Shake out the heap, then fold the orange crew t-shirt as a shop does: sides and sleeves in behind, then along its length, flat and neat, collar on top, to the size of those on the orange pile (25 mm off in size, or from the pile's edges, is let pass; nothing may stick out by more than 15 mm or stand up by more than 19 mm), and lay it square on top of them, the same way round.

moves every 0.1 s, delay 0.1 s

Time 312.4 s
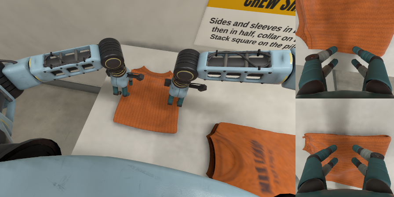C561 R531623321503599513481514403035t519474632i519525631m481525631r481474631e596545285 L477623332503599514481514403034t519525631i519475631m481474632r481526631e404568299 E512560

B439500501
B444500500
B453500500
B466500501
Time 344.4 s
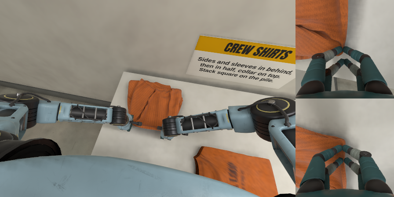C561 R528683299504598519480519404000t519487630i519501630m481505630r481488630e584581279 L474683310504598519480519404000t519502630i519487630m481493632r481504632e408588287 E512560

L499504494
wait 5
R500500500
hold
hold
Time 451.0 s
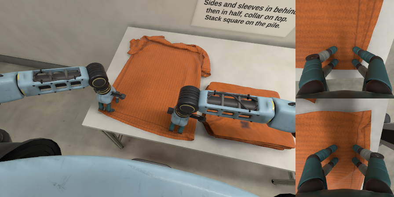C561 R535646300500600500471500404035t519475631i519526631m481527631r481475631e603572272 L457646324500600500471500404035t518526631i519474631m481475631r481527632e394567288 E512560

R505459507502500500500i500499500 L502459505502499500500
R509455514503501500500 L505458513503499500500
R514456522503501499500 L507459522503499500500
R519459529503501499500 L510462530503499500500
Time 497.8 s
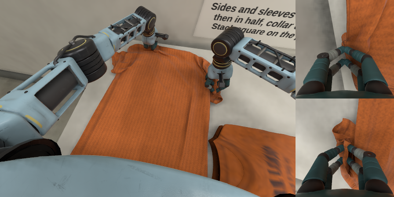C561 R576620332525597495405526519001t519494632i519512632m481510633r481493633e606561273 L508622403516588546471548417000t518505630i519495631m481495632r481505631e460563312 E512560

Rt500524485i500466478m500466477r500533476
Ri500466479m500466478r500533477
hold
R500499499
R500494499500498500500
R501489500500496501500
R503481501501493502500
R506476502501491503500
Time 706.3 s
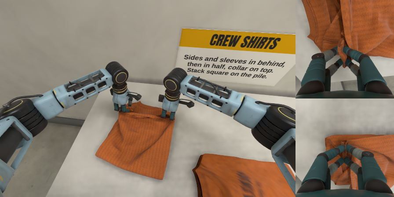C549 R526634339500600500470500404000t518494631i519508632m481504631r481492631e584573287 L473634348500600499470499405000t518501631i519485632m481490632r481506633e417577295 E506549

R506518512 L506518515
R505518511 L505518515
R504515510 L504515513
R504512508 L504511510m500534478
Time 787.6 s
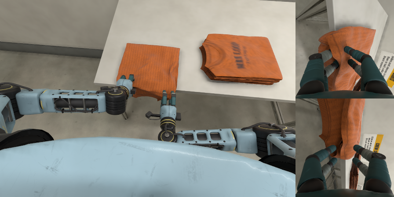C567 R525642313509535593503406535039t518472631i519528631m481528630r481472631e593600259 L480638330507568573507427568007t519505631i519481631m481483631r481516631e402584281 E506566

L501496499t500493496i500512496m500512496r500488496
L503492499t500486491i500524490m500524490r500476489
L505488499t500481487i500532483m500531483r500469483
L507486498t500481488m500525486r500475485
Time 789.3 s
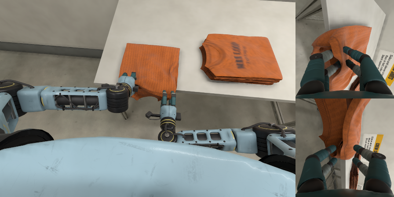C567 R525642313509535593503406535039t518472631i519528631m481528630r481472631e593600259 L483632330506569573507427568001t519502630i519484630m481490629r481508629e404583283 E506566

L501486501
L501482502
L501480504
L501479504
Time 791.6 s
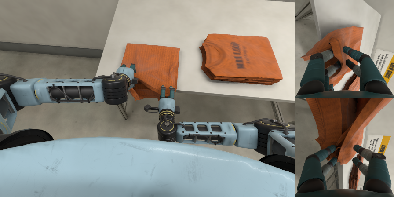C567 R524640318508545589504411545039t518472631i519528631m481528630r481472631e593598262 L483621332506568573507427568001t519502630i519484630m481490629r481508629e403580286 E506566

R501489512492500501500
R502490511492500501500
R501490509493500501500
R501491507495500501500
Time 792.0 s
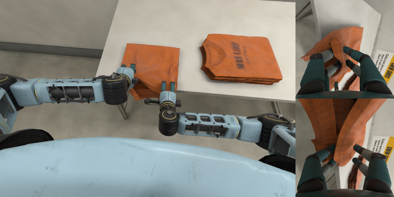C567 R524637322508554584505416553039t518472631i519528631m481528630r481472631e594596264 L483621332506568573507427568001t519502630i519484630m481490629r481508629e403580286 E506566

R501493504496500500500
hold
hold
R500499500
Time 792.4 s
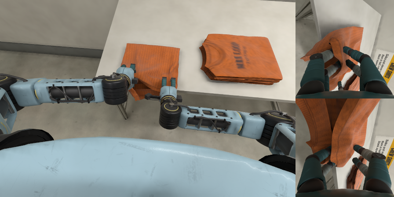C567 R524635324508558581505419558039t518472631i519528631m481528630r481472631e595595266 L483621332506568573507427568001t519502630i519484630m481490629r481508629e403580286 E506566

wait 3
Rt500501500r500502500
R500500498t500505500i500496501m500496501r500506500
hold
R500502497t500505500r500506500
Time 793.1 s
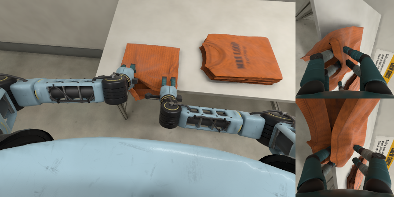C567 R524634325508558581505419558038t518474631i519528631m481527631r481474631e595595266 L483621332506568573507427568001t519502630i519484630m481490629r481508629e403580286 E506566

R500502497t500505500i500495500m500495500r500506500
R500503496t500505500i500494500m500494500r500506500
R500503496t500505500i500494500m500494500r500506500
R500503496t500505500i500494500m500495500r500506500
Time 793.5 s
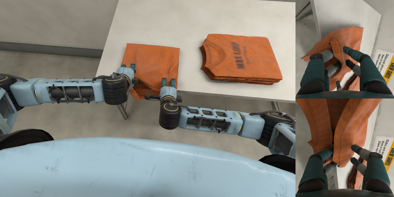C567 R524635324508558581505419558025t518480631i519522631m481522631r481481631e595595266 L483621332506569573507427568001t519502630i519484630m481490629r481508629e403580286 E506566

R500503497t500505500i500494500m500494500r500506500
R500503497t500505500i500494500m500494500r500506500
R500503497t500505500i500494500m500494500r500506500
R500503496t500505500i500494500m500494500r500506500
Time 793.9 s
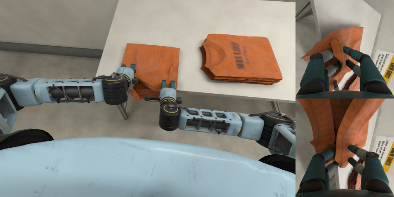C567 R524636323508558581505419558013t518486631i519515631m481515631r481487631e594595265 L483621332506568573507427568001t519502630i519484630m481490629r481508629e403580286 E506566

R500503496t500505500i500494500m500494500r500506500
R500503497t500505500i500494500m500494500r500506500
R500503497t500506500i500494500m500494500r500507500
R500503497t500506499i500493499m500493499r500508499
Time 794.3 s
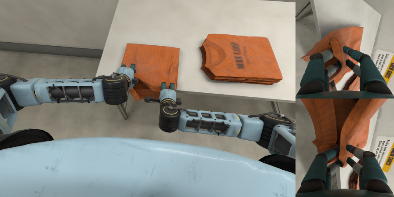C567 R524638322508558581505419558003t518491632i519510632m481510632r481492632e594596264 L483621332506568573507427568001t519502630i519484630m481490629r481508629e403580286 E506566

R500502497t500508499m500492498
Rt500507497i500489496m500489496r500512495
Rt500516492i500476488m500477488r500524487
R500500499t500523486i500465478m500466478r500534477
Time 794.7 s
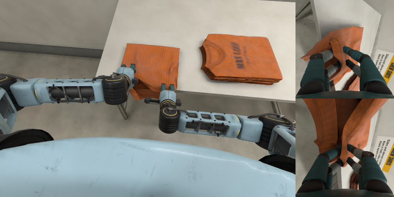C567 R524638322508558581505419558001t518493633i519510633m481510633r481493634e594596264 L483621332506568573507427568001t519502630i519484630m481490629r481508629e403580286 E506566

Rt500525485i500463475m500463475r500537474
R500496500i500463476m500464476
R501491501
R501486503
R501482505e502494508
R501480506e502493509
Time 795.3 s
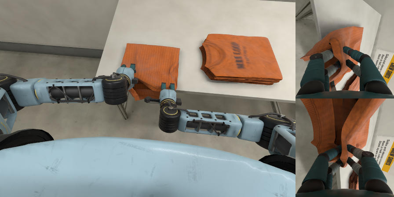C567 R524636322508558581505419558001t518493633i519510633m481510633r481493633e595596264 L483621332506568573507427568001t519502630i519484630m481490629r481508629e403580286 E506566

R501479507
R501481505
R500485504
R500490502
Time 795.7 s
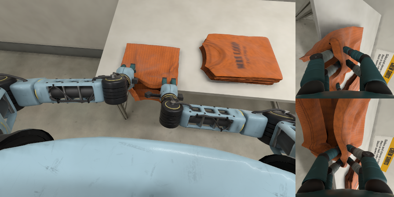C567 R524630324508558581505419558001t518493633i519510633m481510633r481493633e595594267 L483621332506568573507427568001t519502630i519484630m481490629r481508629e403580286 E506566

hold
hold
hold
hold
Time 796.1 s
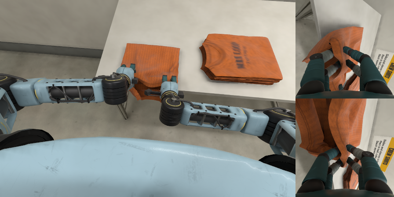C567 R524627325508558581505419558001t518493633i519510633m481510633r481493633e595593268 L483621332506568573507427568001t519502630i519484630m481490629r481508629e403580286 E506566

hold
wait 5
R502497499 L499504498
R505494499 L497509497
R508490500 L495517495
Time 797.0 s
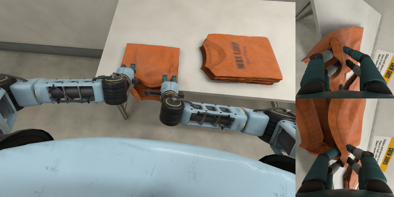C567 R524627325508558581505419558001t518493633i519510633m481510633r481493633e595593268 L483622332506568573507427568001t519502630i519484630m481490629r481508629e403580286 E506566

R510487500 L493521494
R510486500 L492524494
R510486500 L492523493
R509488500 L494519494
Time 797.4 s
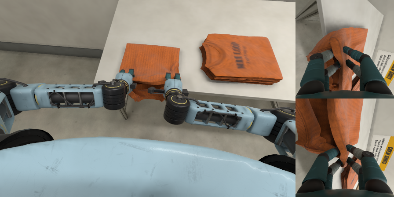C567 R527623325507558581505419558001t518493633i519510633m481510633r481493633e598591267 L480629331506568573507427568001t519502630i519484630m481490629r481508629e402581283 E506566

R507491500 L495515495
R505495500
hold
hold
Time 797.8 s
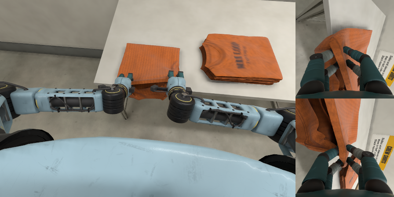C567 R530621326507558581505419558001t518493633i519510633m481510633r481493633e600590267 L479633329507568573507427568001t519502630i519484630m481490629r481508629e401582281 E506566

hold
R500499499
L500500499
Lt500482489i500529485r500476486
L499500500t500492494i500520491m500515492r500486492
Lt500512500i500501499m500495500r500506500
L499499501t500526501i500486501m500481502r500520502
L499498500t500528501i500482501m500478502r500523502
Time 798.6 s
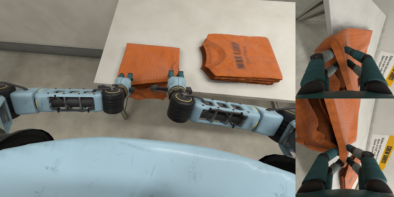C567 R530620326508558581505419558001t518493633i519510633m481510633r481493633e600590267 L479634329507568573507427568005t519508630i519486629m481489629r481511629e401582281 E506566

L500498498m500482502
L500500495t500507500i500492501m500491501r500509501
L500502491i500498500m500497500r500502500
L499503487
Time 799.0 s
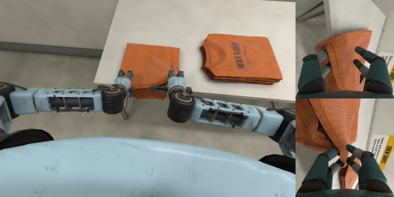C567 R530620326508558581505419558001t518493633i519510633m481510633r481493633e600590267 L478633329506568573507427568046t519531631i519469631m481469631r481531631e400582281 E506566

L499503482
L498503478
L498502474
L497499472
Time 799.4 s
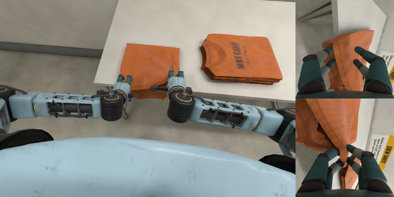C567 R530620326508558581505419558001t518493633i519510633m481510633r481493633e600590267 L478635323507568573507427568045t519531631i519470631m481469631r481530631e400583279 E506566

L498496471
L498493472
L498490475
L498489478500499500500
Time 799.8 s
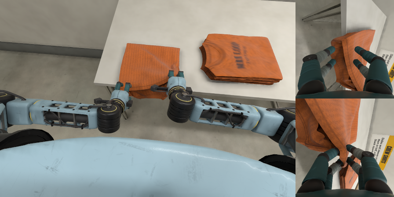C567 R530620326508558581505419558001t518493633i519510633m481510633r481493633e600590267 L477633314507568573507427568045t519531631i519470631m481469631r481530631e398584276 E506566

L498490484
L499492489
hold
hold
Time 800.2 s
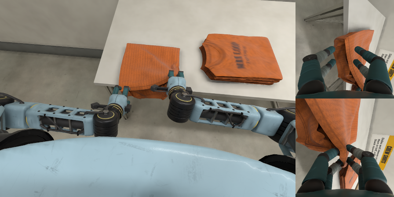C567 R530620326508558581505419558001t518493633i519510633m481510633r481493633e600590267 L477630309506568573507427568045t519531631i519470631m481469631r481530631e398584275 E506566

hold
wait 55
L506504501506499499500t500497499i500502500m500503500r500498500e508506503
L511508504512497499500t500495499i500507499m500507499r500493499
L516511509517494499500t500498500i500502500m500503500r500498500
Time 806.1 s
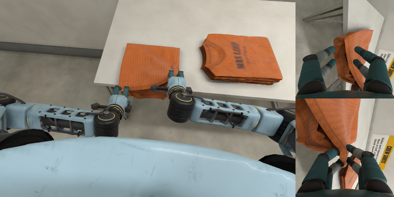C567 R530620326508558581505419558001t518493633i519510633m481510633r481493633e601590267 L477631309506566575506425566043t519529631i519470631m481470631r481530631e398585275 E506566

L517511514520493499500t500494499i500510498m500509498r500490498
L515509518520492499500t500501501i500498501m500499501r500501501
L512507520519493499500r500502501
L508505521516495500500
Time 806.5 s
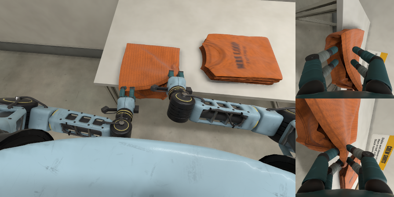C567 R530620326508558581505419558001t518493633i519510633m481510633r481493633e600590267 L482634315500549587501413549034t519526631i519475630m481475630r481524630e407592276 E506566

L505502520513496500500t500501500
L503499518509498500500i500499500
L502497515
L501495510503500500500
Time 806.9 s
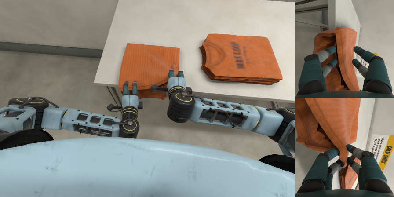C567 R530620326508558581505419558001t518493633i519510633m481510633r481493633e600590267 L484634322496536593499407536040t519528631i519472631m481473631r481527631e413596277 E506566

L501492506
L500488504
L500486503
L500485503
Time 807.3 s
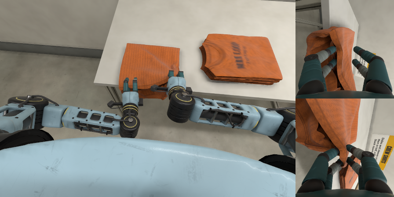C567 R530620326508558581505419558001t518493633i519510633m481510633r481493633e600590267 L484632324496534594499406534040t519528631i519472631m481473631r481527631e413595278 E506566

L500485503
L501486503
L501489503
L501493502
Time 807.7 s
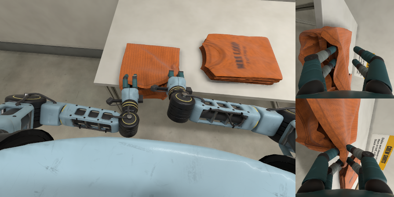C567 R530620326508558581505419558001t518493633i519510633m481510633r481493633e600590267 L484627326496534594499406534040t519528631i519472631m481473631r481527631e412594279 E506566

L500496501
hold
hold
hold
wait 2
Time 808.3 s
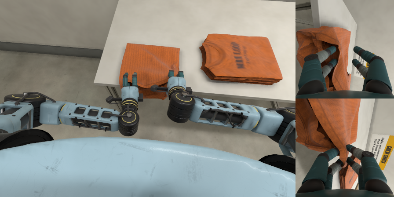C567 R530620326508558581505419558001t518493633i519510633m481510633r481493633e600590267 L484626326496534594499406534040t519528631i519472631m481473631r481527631e412593280 E506566

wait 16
L499503498499501500500
L498507497498502500500
L497511495496502499500
L496512495495503499500
L496512498493503500500
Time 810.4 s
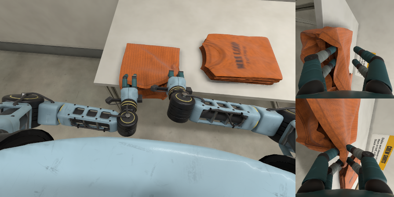C567 R530620326508558581505419558001t518493633i519510633m481510633r481493633e600590267 L484628325498537593499407537040t519528631i519472631m481473631r481527631e411593279 E506566

L496511501492503500500
L498508506491503500500
L499505509491503500500
L500502511491502500500
